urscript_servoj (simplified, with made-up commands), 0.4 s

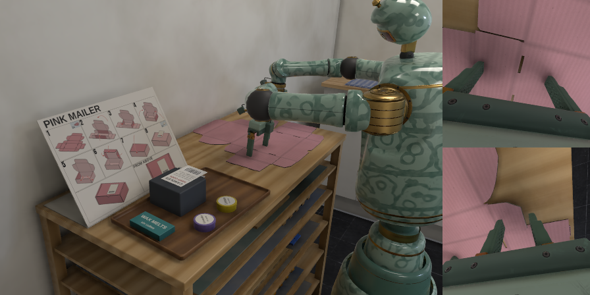R joints 92 35 -87 69 117 -98 68, 610 -245 44, 5 8 -100, -8 -99 -9, 44. L joints 94 14 -98 84 109 -94 99, 526 34 16, 10 0 -99, -1 -100 0, 110. Torso joints 301. Base. Camera -126 1254 606, 51 -76 -39, -83 -56 2
right: servoj([1.6013, 0.6129, -1.5189, 1.2021, 2.0486, -1.7160, 1.1889])
right: rq_move(153)
left: servoj([1.6493, 0.2516, -1.7178, 1.4681, 1.9100, -1.6322, 1.7245])
left: rq_move(1)
set_torso([0.301])
set_base([0.000, 0.000, 0.0000])

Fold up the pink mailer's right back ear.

right: servoj([1.5773, 0.5940, -1.5166, 1.1918, 2.0213, -1.6895, 1.1856])
left: servoj([1.6375, 0.2460, -1.7233, 1.4598, 1.8989, -1.6249, 1.7216])
left: rq_move(0)
set_base([0.000, 0.000, -0.0006])
